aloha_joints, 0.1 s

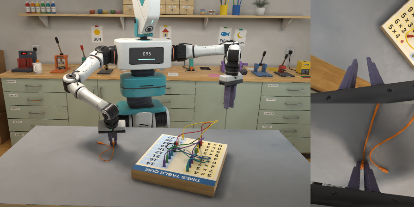R joints 66 39 -86 75 -82 98 46, 382 -235 17, -54 9 -84, -16 -99 0, 10. L joints 105 60 -103 93 -83 89 52, 481 359 201, 0 0 -100, 34 -94 0, 28. Torso joints 376. Base. Camera 1744 -385 660, -92 25 -30, 26 97 1
[1.832, 1.052, -1.803, 1.624, -1.442, 1.558, 0.899, 0.22, 1.150, 0.679, -1.500, 1.314, -1.425, 1.705, 0.797, 0.08, 0.376, 0.000, 0.000, 0.000]

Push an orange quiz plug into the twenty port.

[1.833, 1.050, -1.803, 1.622, -1.441, 1.559, 0.899, 0.22, 1.148, 0.680, -1.502, 1.314, -1.428, 1.701, 0.797, 0.00, 0.376, 0.000, 0.000, 0.000]
